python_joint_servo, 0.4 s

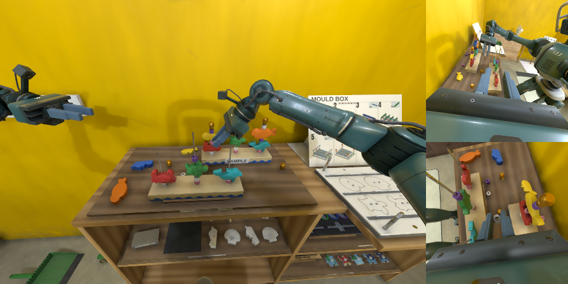R joints 93 32 -78 82 -68 71 -43, 539 -37 154, 7 62 -79, 100 0 9, 17. L joints 90 55 -72 47 -18 106 -79, 509 332 273, -10 -98 -15, -99 10 -1, 27. Torso joints 276. Base. Camera 119 -5 407, 86 -4 -52, -5 -100 0
right.servo_j([1.619, 0.558, -1.365, 1.429, -1.194, 1.245, -0.745])
right.gripper.move(0.017)
left.servo_j([1.577, 0.958, -1.251, 0.827, -0.314, 1.858, -1.374])
left.gripper.move(0.027)
torso.move(0.276)
base.move(0.000, 0.000, 0.000)

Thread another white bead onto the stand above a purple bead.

right.servo_j([1.813, 0.537, -1.431, 1.591, -1.297, 1.193, -0.184])
right.gripper.move(0.014)
left.servo_j([1.570, 0.960, -1.252, 0.831, -0.313, 1.855, -1.380])
torso.move(0.279)
